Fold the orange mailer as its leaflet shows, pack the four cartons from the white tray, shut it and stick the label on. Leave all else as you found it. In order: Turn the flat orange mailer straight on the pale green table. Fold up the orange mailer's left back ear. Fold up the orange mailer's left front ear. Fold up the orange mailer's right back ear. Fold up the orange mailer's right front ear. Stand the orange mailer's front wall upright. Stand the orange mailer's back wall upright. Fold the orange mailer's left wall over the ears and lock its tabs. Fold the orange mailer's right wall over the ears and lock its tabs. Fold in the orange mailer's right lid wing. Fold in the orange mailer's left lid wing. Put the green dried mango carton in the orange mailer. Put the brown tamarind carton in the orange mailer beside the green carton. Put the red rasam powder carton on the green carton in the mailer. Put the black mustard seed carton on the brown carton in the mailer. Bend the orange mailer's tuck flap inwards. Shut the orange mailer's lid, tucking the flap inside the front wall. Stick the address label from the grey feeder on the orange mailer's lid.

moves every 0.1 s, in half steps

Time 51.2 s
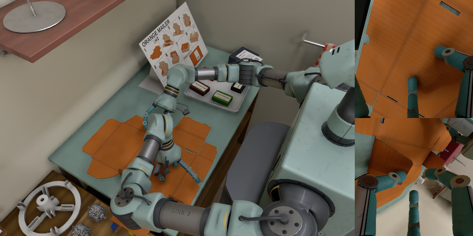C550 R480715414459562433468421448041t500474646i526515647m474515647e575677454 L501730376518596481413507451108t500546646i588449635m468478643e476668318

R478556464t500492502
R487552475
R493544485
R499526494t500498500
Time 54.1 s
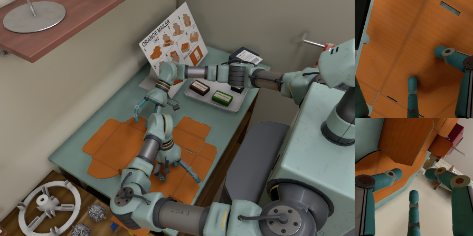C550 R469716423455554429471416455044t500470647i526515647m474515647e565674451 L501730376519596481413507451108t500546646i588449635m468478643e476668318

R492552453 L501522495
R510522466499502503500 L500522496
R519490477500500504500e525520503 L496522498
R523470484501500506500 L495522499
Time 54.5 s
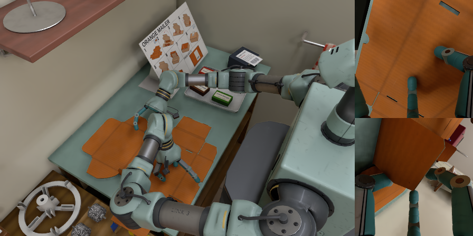C550 R470720418453552429472415456044t500470647i526515647m474515647e566679448 L501730376519596481413507451108t500545646i588449635m469478643e476668318

R535456476505498511500t500501500 L495522499
R548450471507498519500
R563448461510496524500 L498522497
R575454454512496528500
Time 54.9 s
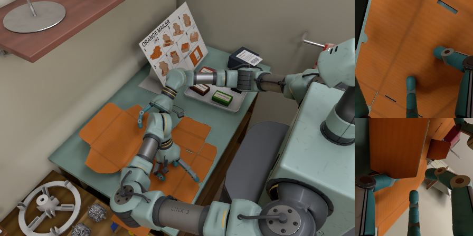C550 R476712415449551431482415451043t500471647i526515647m474515647e575681452 L500730376519596480413507451106t500544646i588449635m472477643e477668319

R585464451512494528500
R590478448512494528500 L503522493
R585494448511494526500 L505522492
R577506453512494523500t500498501 L506522491
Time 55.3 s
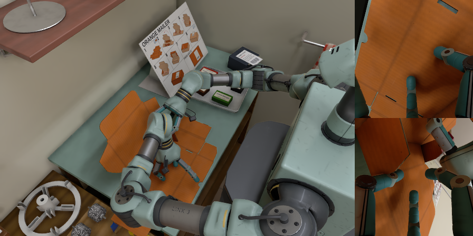C550 R488708408443548433496417444042t500473646i526515647m474515647e589684455 L500730376518596480413506451106t500545646i588449635m472477643e477668319

R564514459509494518500t500497501 L508522490
R547514469507496512500
R516504488501498502500t500496501
R483494506495502491500
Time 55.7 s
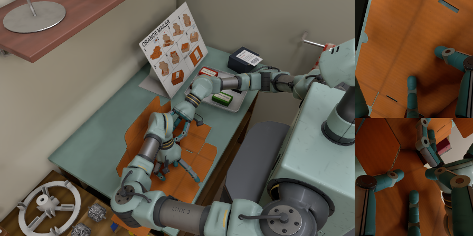C550 R494709404442547434503419441042t500472647i526515647m474515647e598686456 L501730376518597481413506452107t500546646i588449635m471479643e477668319

R448490527488504480500t500495501
R422490541483508473500t500495500
R405502548480508468500
R406508550482508467500
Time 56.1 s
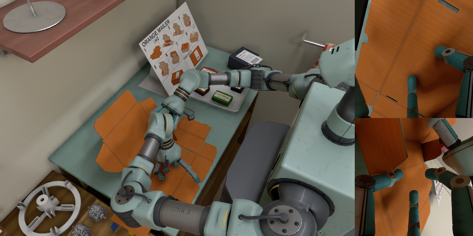C550 R483708410446549432490416447043t500471646i526515647m474515647e587683455 L501730376517597481413506452107t500546646i588449635m471479643e477668319

R436480541485506472500t500495501
R480442533491504477500
R538422531499500479500t500500501
R586428534505496478500t500503500
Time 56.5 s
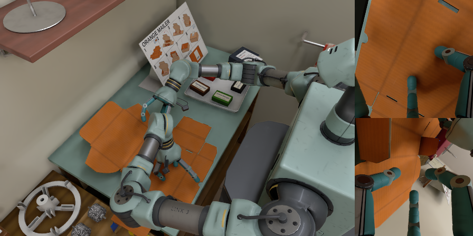C550 R481702416451553430478415451046t500467647i526515647m474515647e579677456 L501730376518597481413506452107t500546646i588449635m471479643e477668319

R621452534509492476500
R637478529509492476500
R640512511507492481500
R637544494
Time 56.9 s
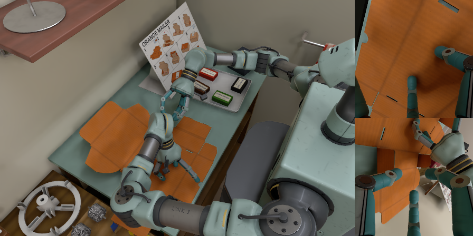C550 R501699420460561431471421447044t500470647i526515647m474515647e592670465 L501730376517597481413506452107t500546646i588449635m471479643e477668319

R635566479
R633576473
R631580469
R630582467
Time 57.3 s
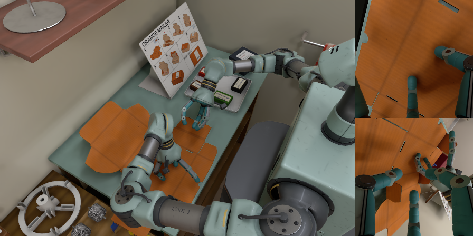C550 R521711417461562431470421446044t500470647i526515647m474515647e611672466 L501730376517597481413506452107t500546646i588449635m471479643e477668319

R625586463
R617584461
R583562468
R549536480
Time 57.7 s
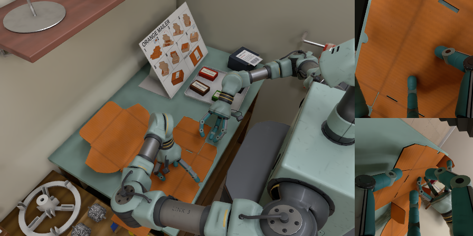C550 R538723412461561431470421446044t500470647i526515647m474515647e627672464 L501730376517597481413506452107t500546646i588449635m471479643e477668319

R520514490
hold
hold
hold
R500508496
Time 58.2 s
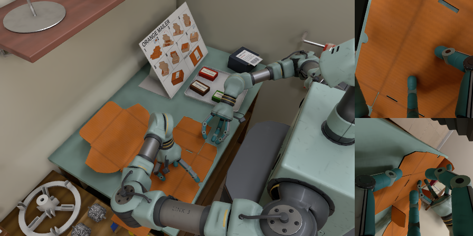C550 R539724411462561431470421446044t500470647i526515647m474515647e629672463 L501730376518597481413506452107t500546646i588449635m471479643e477668319

R499516494
R496520493
R495518491
R493512488
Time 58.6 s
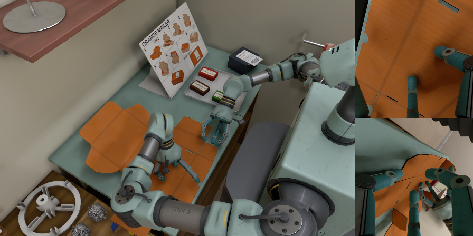C550 R539727410462561431470421446043t500471646i526515647m474515647e628674463 L501730376517597481413506452107t500546646i588449635m471479643e477668319

R493506485
R491502482
R490498480
R491492482t500496501
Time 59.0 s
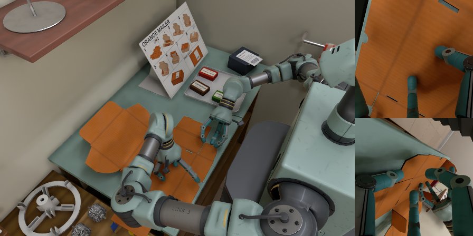C550 R538727409462562432470422446042t500472646i526515647m474515647e627675462 L501730376517597481413506452107t500547646i588449635m471479643e477668319

R491486482t500496501
R491480482
R491474482
R491468482
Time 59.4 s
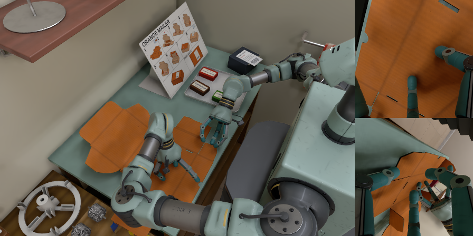C550 R537725408462563432470422445048t500464648i526515647m474515647e627674463 L501730376518597480413506452107t500547646i588449635m471479643e476668319

R490462480t500505500
R488458477t500508499
R485456472t500510499
R482458467t500512498
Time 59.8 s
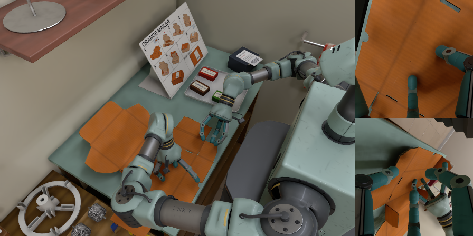C550 R537719406462563432469422445048t500464648i526515647m474515647e626673464 L501730376517596480413506452107t500548646i588449635m472480643e476668319

R483464468t500512498
R496482493t500506499
R513496525t500499500
R520504532t500497500
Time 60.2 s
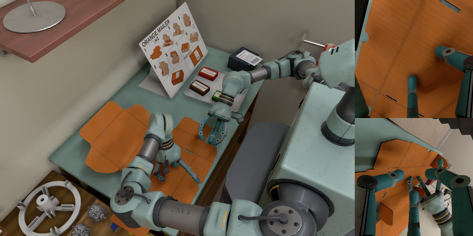C550 R536716405462562431470421446042t500473646i526515647m474515647e625673464 L501730376518596480413506452107t500547646i588449635m471479643e477668319

Rt500497500
Rt500498500
hold
hold
R506522506500502500500
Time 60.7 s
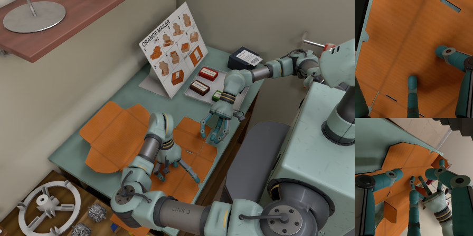C550 R537717407462561431470421446044t500470646i526515647m474515647e627671464 L501730376517596480413506452107t500547646i588449635m471480643e477668319

R511544514
R512556516
R509552511
R503540501
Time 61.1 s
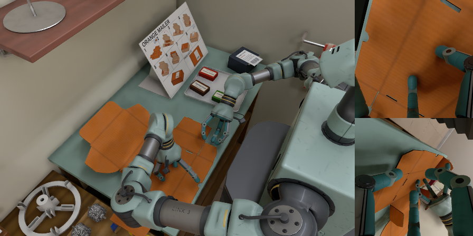C550 R539724409461561431470421447044t500470646i526515647m474515647e629673463 L501730376517596480413506452107t500548646i588449635m471480643e477668319

R499528494
R495516489
R492506486
R490502483 L506524494
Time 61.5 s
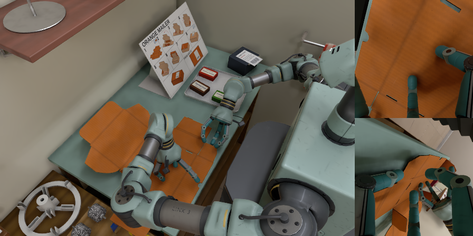C550 R538727408461561431470421447042t500473646i526515647m474515647e628675462 L501730376517596480413506452107t500548646i588449635m471480643e477668319

R489498481t500497501 L507526496
R491492482t500496502
R491486482t500496502 L507526496
R491480482
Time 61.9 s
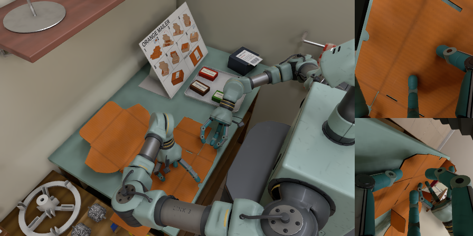C550 R538726407461562432470422446044t500469647i526515647m474515647e627675462 L501730376517596480413505451107t500549646i588449635m472482643e477668319

R490476480
R489470478
R488464477t500505499
R486458473t500509499 L505524492
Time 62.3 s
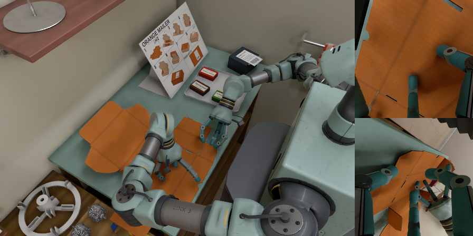C550 R537723406461563432469422445050t500461648i526515647m474515647e626674463 L501730376517596480413505451107t500549646i588449635m472482642e477668320

R484458470497500502500t500511498
R483462468t500514498 L504522491
R484470470t500515497 L503522489
R495486489t500513498
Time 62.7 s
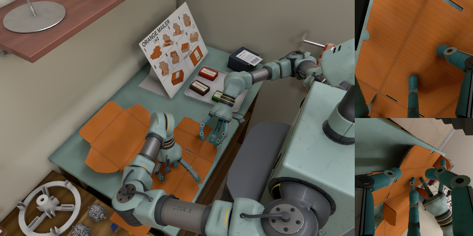C550 R536717404461563433468423445042t500472646i526515647m474515647e625673464 L501730376517596480413505451107t500550646i588449635m472482642e477668319

R507500512t500506499 L501520490
R514506522t500500501
Rt500498501 L504522491
Rt500497501
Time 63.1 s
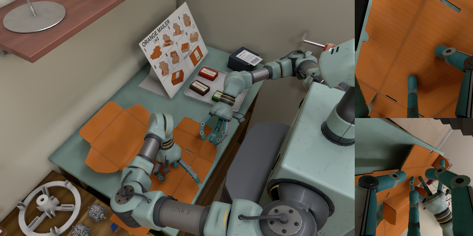C550 R537717406461562432469421446039t500477645i526515647m474515647e627672464 L501730376517596480413506452107t500547646i588449635m472480643e477668319

Rt500495501
Rt500495501
Rt500496501
R500504500
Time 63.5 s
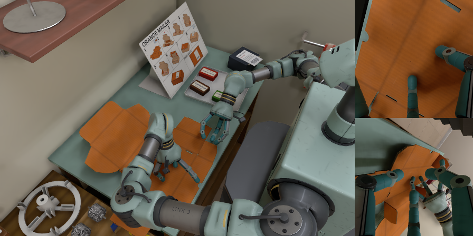C550 R537717406461561432470421447043t500472646i526515647m474515647e627672464 L501730376517596480413506452107t500547646i588449635m472480643e476668319

R505532504
R507562507
R501562497
R492542484
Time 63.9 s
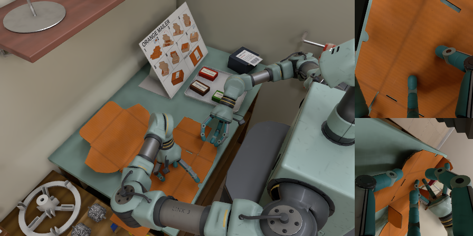C550 R538724407461561431470421447043t500471647i526515647m474515647e628674463 L501730376517596480413506452107t500548646i588449635m472480643e477668319

R486496473
R482460467
R478436457
R470428448t500508498
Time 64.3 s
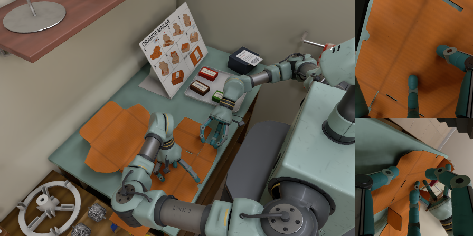C550 R537722405461563432468422446048t500463648i526515647m474515647e626674463 L501730376517596480413505451107t500550646i588449635m472482643e476668319

R463434436t500510498
R454446425t500510498
R452468417t500505500
R451488415t500498502
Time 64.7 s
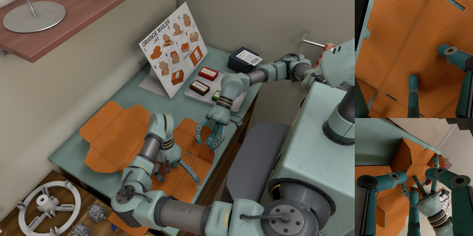C550 R531713396461563432469422446039t500477644i526515647m474515647e618676463 L500730376517596480413505451108t500551646i588449635m472482643e476667319

R456508419t500496502
R461522428t500496502
R467538438t500496501
R473550448t500497501
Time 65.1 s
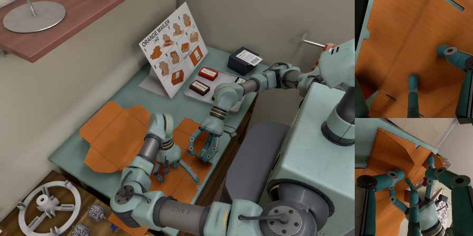C550 R525716385461562431470421446042t500472647i526515647m474515647e609684458 L500730376517596480413505451108t500550646i588449635m472482643e476667319

R480554463t500497501
R487554475
R493544485t500497500
R497526495
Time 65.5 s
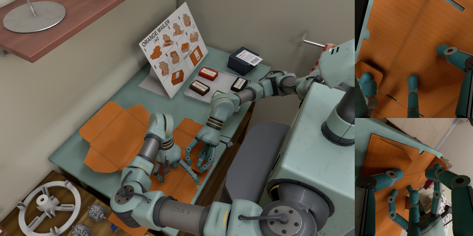C550 R522724380461561431470421447043t500471647i526515647m474515647e607690454 L500730376517596480413505451108t500550646i588449635m472482643e476667319

R504486507
R511450519
R522424540t500496501
R534416559
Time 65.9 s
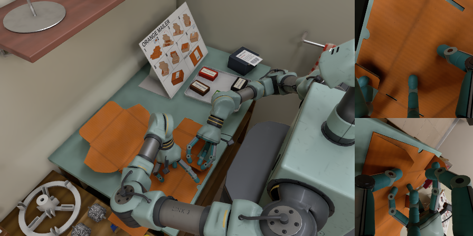C550 R523720382461561432470421447044t500469647i526515647m474515647e608688456 L500730376517596480413505451108t500550646i588449635m472482643e477667319

R544426576
R552440581t500501500e568422545
R559456562t500502500
R562470537
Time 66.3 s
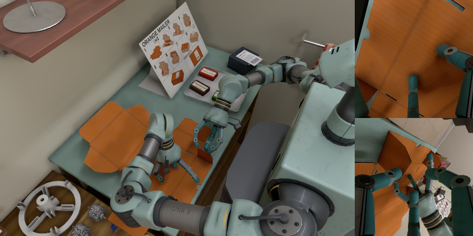C550 R531710394461562432469421446044t500469647i526515647m474515647e617677463 L500730376517596480413505451108t500550646i588449635m472482643e476667319

R551482514
hold
hold
hold
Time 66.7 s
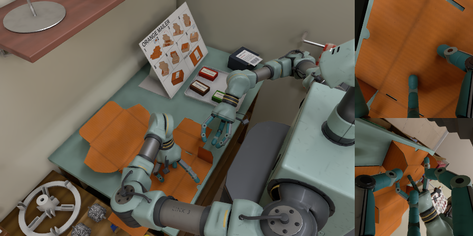C550 R537708396461561432470421447044t500470647i526515647m474515647e624672464 L500730376517596480413505451108t500550646i588449635m472482643e476667319

hold
R508510467494498501500 L506522491
R517524436489494505500 L504522488
R522538409484492508500 L503522486
